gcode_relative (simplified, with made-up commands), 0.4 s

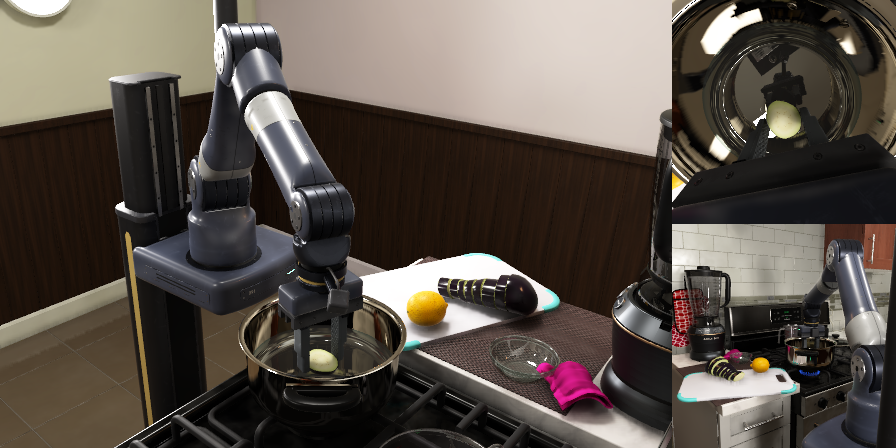R 527 -246 62, 0 0 -100, -34 -94 0, 46. Camera 989 -832 579, -55 74 -38, 80 60 2

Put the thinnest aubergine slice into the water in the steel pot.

G91 G1 X-0.5 Y-0.3 Z0.3 A0.0 B0.0 C0.0 S71.6
